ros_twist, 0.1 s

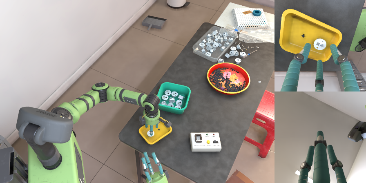R 393 -16 305, -15 65 74, -91 20 -36, 38. L 486 243 78, 0 0 -100, -31 -95 0, 49. Camera 267 -492 1323, 13 62 -77, 97 -25 -4

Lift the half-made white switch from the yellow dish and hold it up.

right_twist: {linear: {x: 0.000, y: 0.000, z: 0.000}, angular: {x: 0.00, y: 0.00, z: 0.00}}
right_gripper: {position: 0.038}
left_twist: {linear: {x: 0.000, y: 0.000, z: 0.000}, angular: {x: 0.00, y: 0.00, z: 0.00}}
left_gripper: {position: 0.049}
